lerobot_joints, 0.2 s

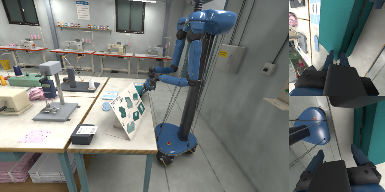R joints -36 0 100 0 -100 -57, 368 -10 912, 0 0 -100, 100 5 0, 90. L joints -21 -17 109 -19 -56 -60, 458 133 925, 65 4 -76, -76 -4 -65, 23. Torso joints 816. Base. Camera 431 1356 1487, 0 -90 -44, -100 -3 7
{"right_j1.pos": -35.6, "right_j2.pos": -0.3, "right_j3.pos": 100.1, "right_j4.pos": -0.2, "right_j5.pos": -100.0, "right_j6.pos": -57.3, "right_grip.pos": 95, "left_j1.pos": -21.1, "left_j2.pos": -16.5, "left_j3.pos": 108.5, "left_j4.pos": -18.8, "left_j5.pos": -55.8, "left_j6.pos": -60.3, "left_grip.pos": 25, "t1.pos": 816.2, "forward.pos": 0.0, "left.pos": 0.0, "turn_left.pos": 0.0}

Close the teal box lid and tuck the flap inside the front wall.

{"right_j1.pos": -35.6, "right_j2.pos": -0.3, "right_j3.pos": 100.1, "right_j4.pos": -0.2, "right_j5.pos": -100.0, "right_j6.pos": -57.3, "right_grip.pos": 95, "left_j1.pos": -20.6, "left_j2.pos": -15.6, "left_j3.pos": 109.5, "left_j4.pos": -17.2, "left_j5.pos": -58.7, "left_j6.pos": -62.0, "left_grip.pos": 21, "t1.pos": 816.2, "forward.pos": 0.0, "left.pos": -0.1, "turn_left.pos": 0.0}
